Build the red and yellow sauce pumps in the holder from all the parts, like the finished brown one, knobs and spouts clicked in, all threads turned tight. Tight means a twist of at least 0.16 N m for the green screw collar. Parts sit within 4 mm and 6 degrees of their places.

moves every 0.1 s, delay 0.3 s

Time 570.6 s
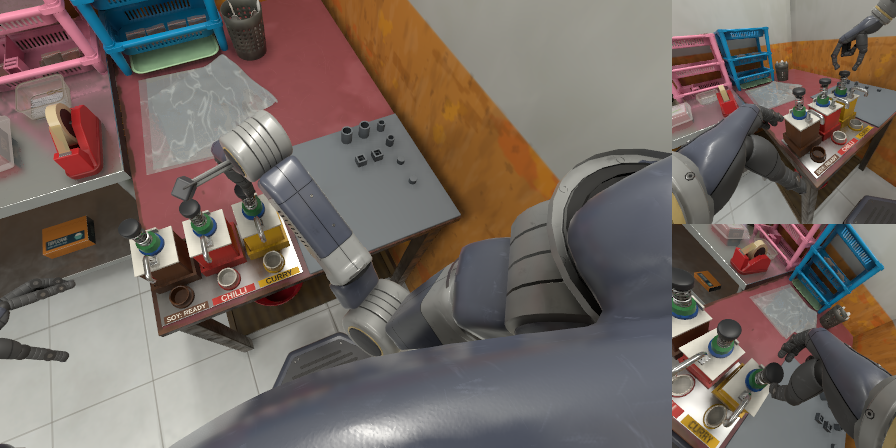C564 R454629336499600501439499580040t515519624i524574625m507575625r490540566l478539560e517621271 L384640273555579526508526404096t515512623i521394624m504394625r487393622l472396602e426622210 E478564

Rt500504500i500495500m500495500
Rt500504500i500495500m500495500
Rt500504500i500495500m500495500
Rt500505500i500495500m500495500
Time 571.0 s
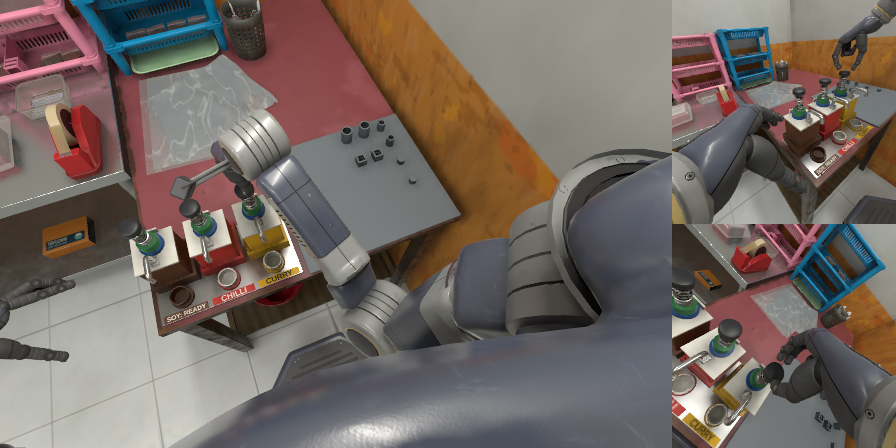C564 R454628336500600500439499579030t515523624i524568625m507570625r490540566l478539560e516621271 L384640273555579526508526404096t515512623i521394624m504394625r487393622l472396602e426622211 E478564

Rt499505500i500495500m500495500
Rt499505500i500495500m500495500
Rt500505500i500495500m500495500
Rt500505500i500495500m500495500
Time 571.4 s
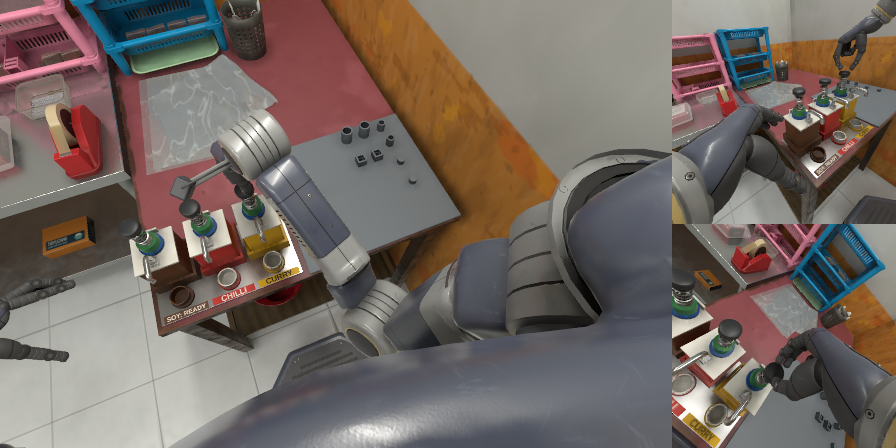C564 R454628336500600500439499579019t516528625i524562625m507564625r490540566l478539560e516621271 L384640273555579526508526404096t515512623i521394624m504394625r487393622l472396602e426622211 E478564

Rt500505500i500495500m500495500
R501501500t500505500i500494500m500495500
R501503500t500505500m500495500
R502504499t500505500m500496500
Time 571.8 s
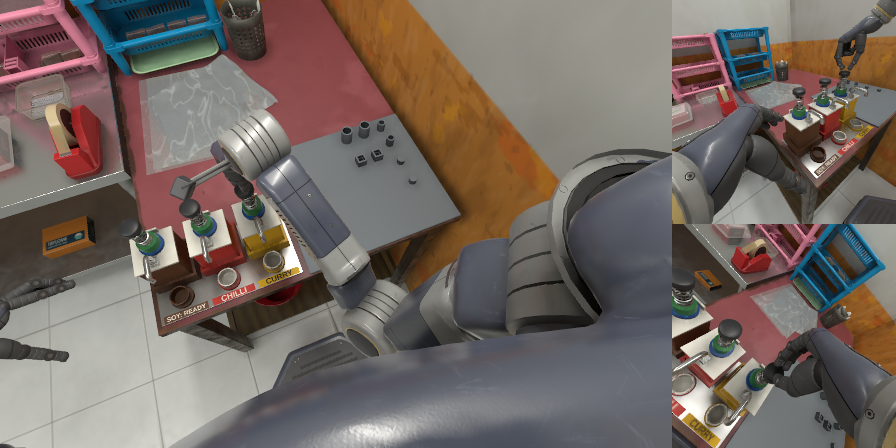C564 R454628336500600500439499579007t515534625i524556626m507557625r490540566l478539560e516621271 L384640273555579526508526404096t515512623i521394624m504394625r487393622l472396602e426622211 E478564

R502505499t500503500m500499500
R502508499t500505498i499497499m499497499r500500499l501500499
R502511499t501509497i498495498m499495498r500500497l501500497
R503514499t501512495i498494497m499494497
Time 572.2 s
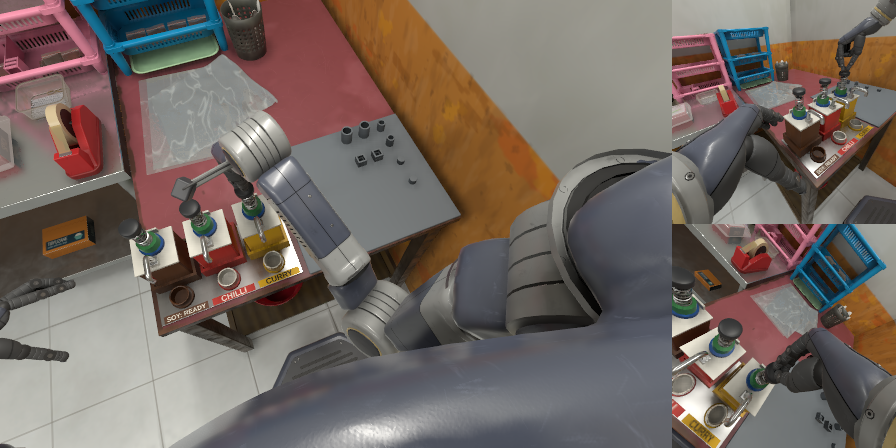C564 R454629336499600501439499579000t515540625i524551626m507552625r490540566l478539560e517621270 L384640273555579526508526404096t515512623i521394624m504394625r487393622l472396602e426622211 E478564

R503514499t501511496r500500497
Rr500500497l501500497
hold
Rr500500497
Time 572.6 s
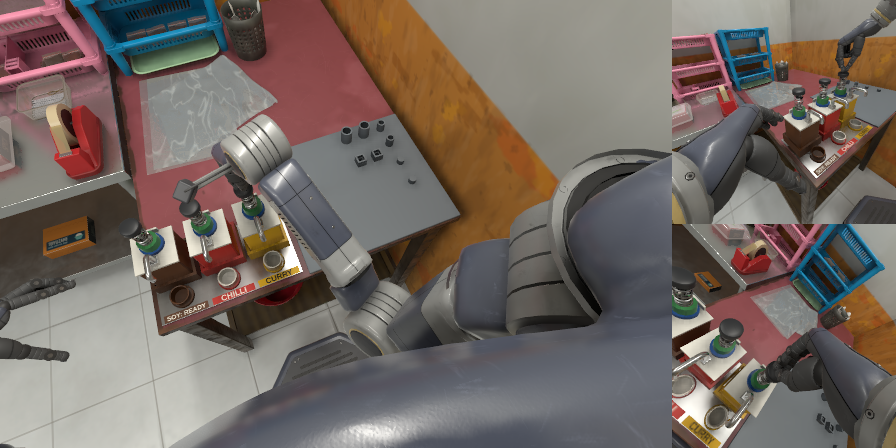C564 R454630337498600501439498579000t515542624i523550625m506550625r490540564l479539557e518622271 L384640274555579526508526404096t515512623i521394624m504394625r487393622l472396602e425622211 E478564

Rr500500497l500500498
R503511500
R503508501r500501497l500500498
R503505501
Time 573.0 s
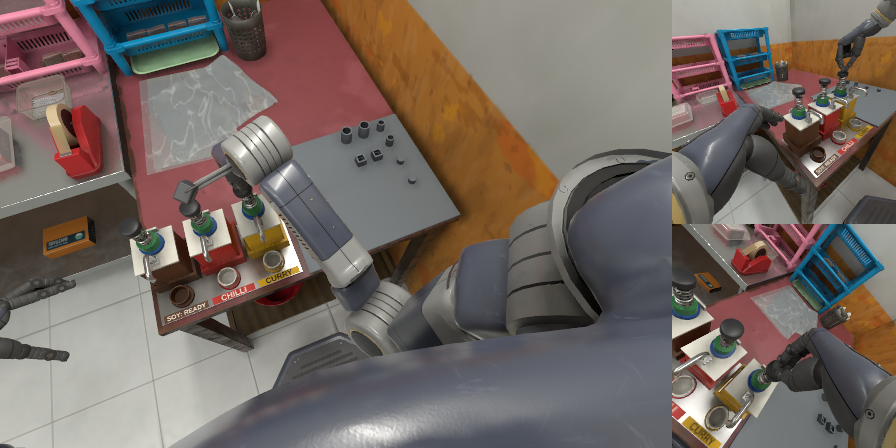C564 R453630337498600501439497579000t515543623i524550625m506550624r490540560l480539554e518622271 L384640274555579526508526404096t515512623i521394624m504394625r487393622l472396602e425622211 E478564

R503501500
R502497500r499501499l500501499
R502492500
R502491499r499501499
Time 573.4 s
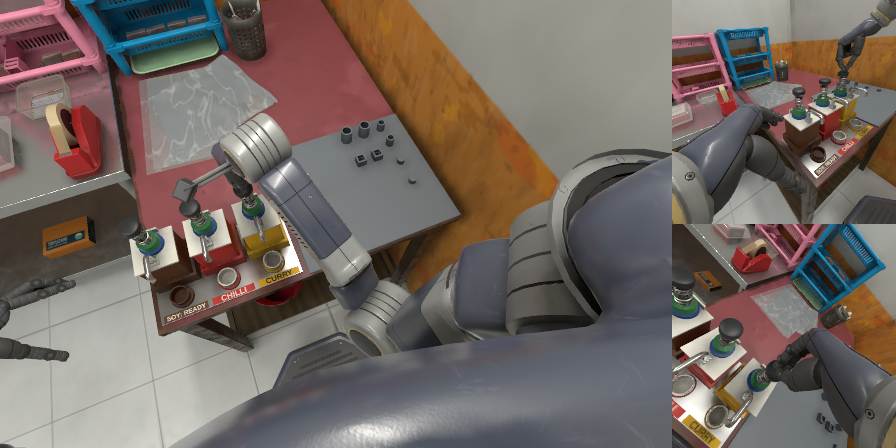C564 R454630336499600501439499579000t515543623i524550625m506550624r491541557l479539552e517621271 L384640274555579526508526404096t515512623i521394624m504394625r487393622l472396602e425622211 E478564

R502494498r500501499l500501499
Rr500501499
Rr500502499
R501500500l500501500
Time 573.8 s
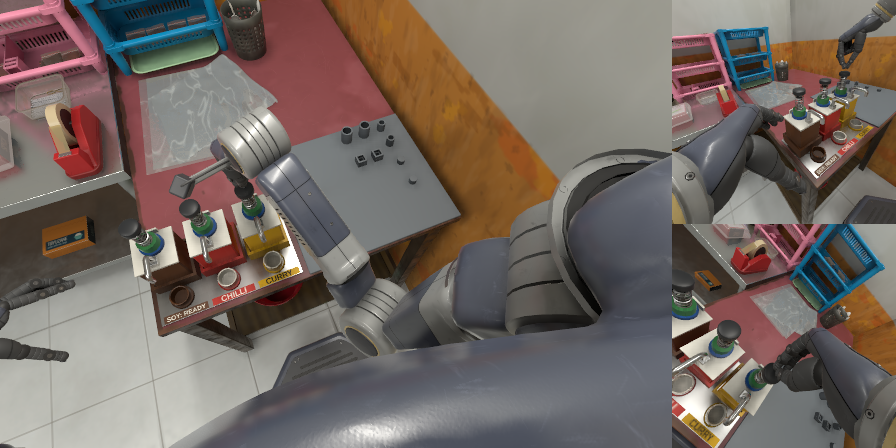C564 R454627336499600500439499579000t515543623i524550625m506550624r490542557l479540551e516621271 L384640273555579526508526404096t515512623i521394624m504394625r487393622l472396602e426622211 E478564

hold
R501499499t501505498i499497499m500498499r500501499l500501500
R504493497t500496500i501506501m501507501r500499501l500499501
R508487494t500479502i502521502m501522502r500497506l501498503
R514486488t500467501i501529501m501533501r500498506l501497507
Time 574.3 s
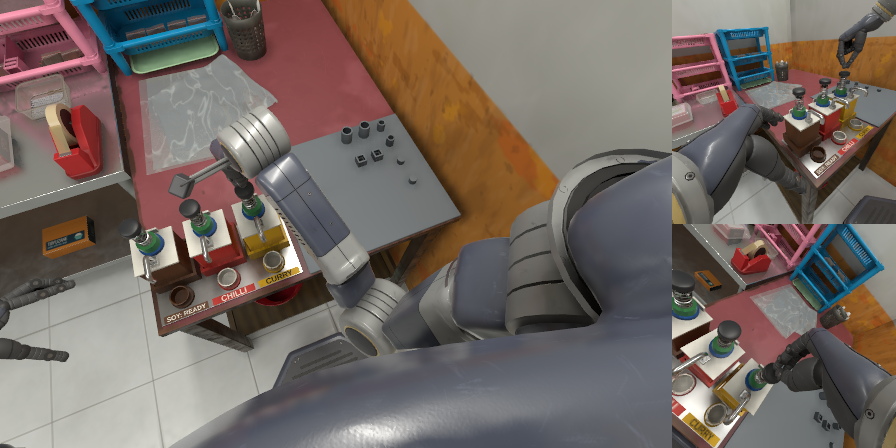C564 R454627336500600500439499579000t515543623i524550625m506550624r490543556l478542551e516621271 L384640273555579526508526404096t515512623i521394624m504394625r487393622l472396602e426622210 E478564

R520488482t500470501i500525500m500525500r500498508l501499505
R526490476i498518498m499517499l500499503
R530492472t500493499i499509499r500499503l500500502
R530493473r500500502
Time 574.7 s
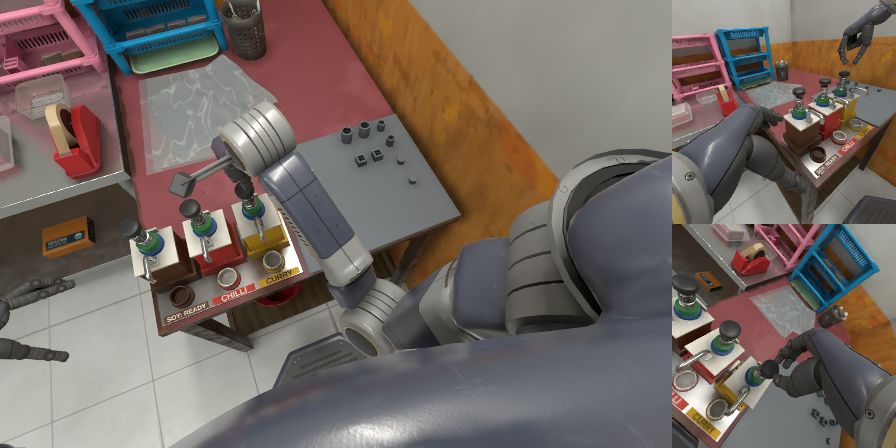C564 R457623333499600501439499580026t515526625i525568627m507569626r490541560l478540554e517621271 L384640273555579526508526404096t515512623i521394624m504394625r487393622l472396602e426622210 E478564

R527494476m500501500l501500502
R521496481
R515497486
R508498492l500500501
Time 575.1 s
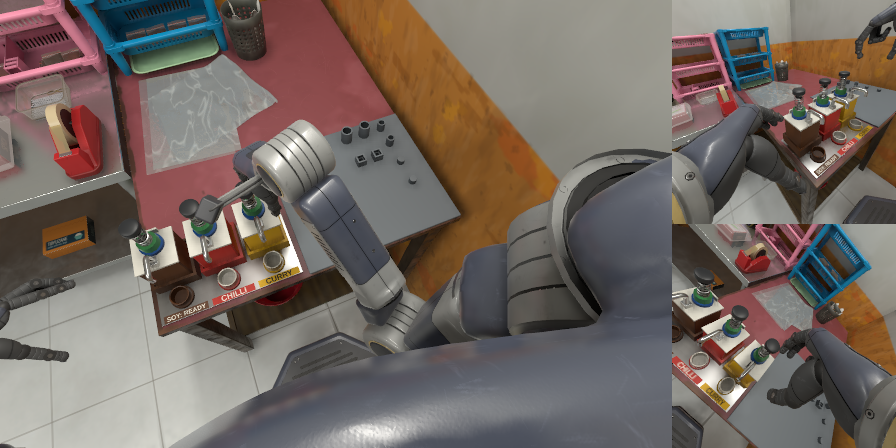C564 R469619323499600501440499580061t515509624i524585625m506585625r490540565l478539558e526624267 L384640273555579526508526404096t515512623i521394624m504394625r487393622l472396602e425622211 E478564

R503499497
R502500499
hold
hold
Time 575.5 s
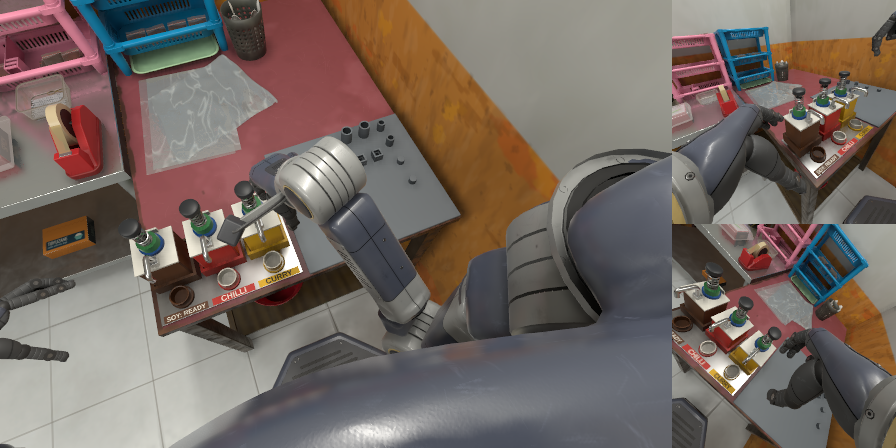C564 R476618316499600501439499580062t515508624i524585626m506586625r490540566l479539559e532626266 L384640274555579526508526404096t515512623i521394624m504394625r487393622l472396602e425622211 E478564

hold
hold
hold
R502500499
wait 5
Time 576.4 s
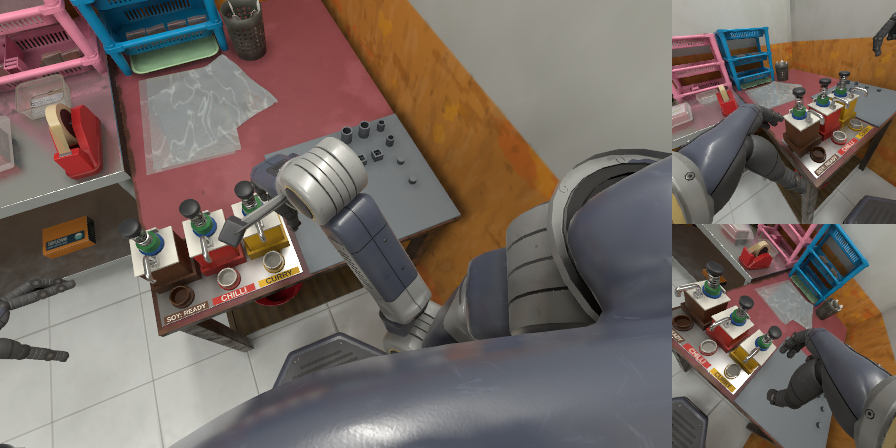C564 R476618316499600500439499580062t515508624i524585626m506586625r490540566l479539560e532626265 L384640273555579526508526404096t515512623i521394624m504394625r487393622l472396602e425622211 E478564

hold
hold
hold
hold
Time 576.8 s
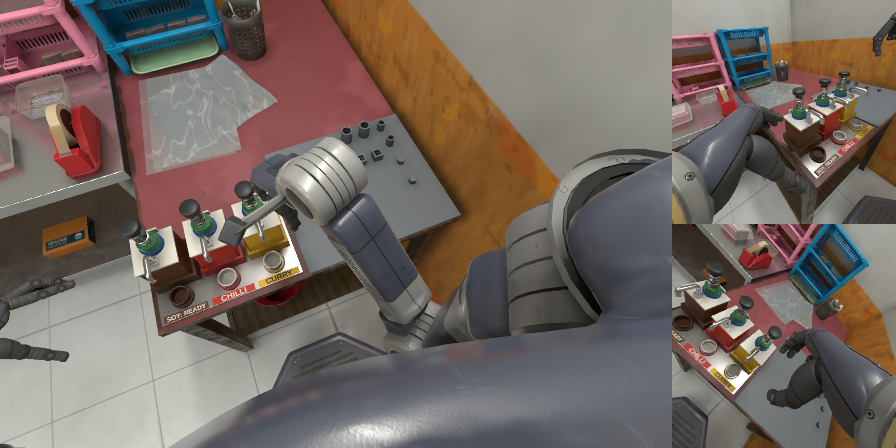C564 R476618316499600500439499580062t515508624i524585626m506586625r490540566l479539560e532626265 L384640273555579526508526404096t515512623i521394624m504394625r487393622l472396602e425622211 E478564

hold
hold
hold
hold
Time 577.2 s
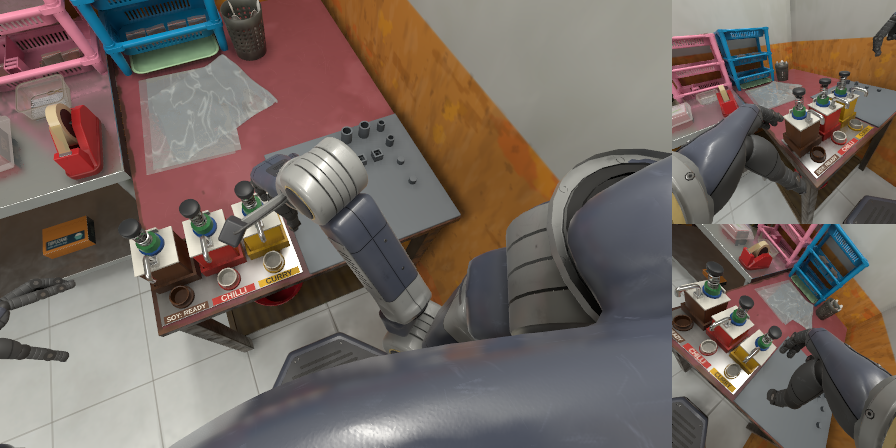C564 R476618316499600500439499580062t515508624i524585626m506586625r490540566l479539560e532626265 L384640273555579526508526404096t515512623i521394624m504394625r487393622l472396602e425622211 E478564

done
